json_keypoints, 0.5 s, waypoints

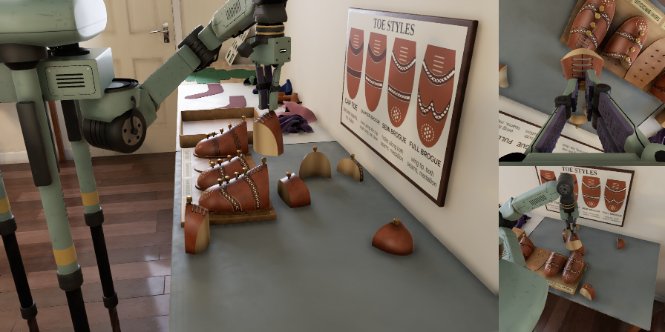R 593 -47 1068, 1 0 -100, -50 87 0, 9. Base. Camera 405 -995 1312, 13 91 -39, 99 -15 -1
{"arm": {"points": [591.7, -47.2, 1188.2, 600.0, -59.8, 1068.2, 585.5, -34.4, 1068.1]}, "base": [0.0, 0.0, 0.000]}

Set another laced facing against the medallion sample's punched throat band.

{"arm": {"points": [577.4, 55.8, 1128.2, 577.9, 46.2, 1008.1, 577.8, 66.2, 1008.2]}, "base": [0.0, 0.1, 0.000]}
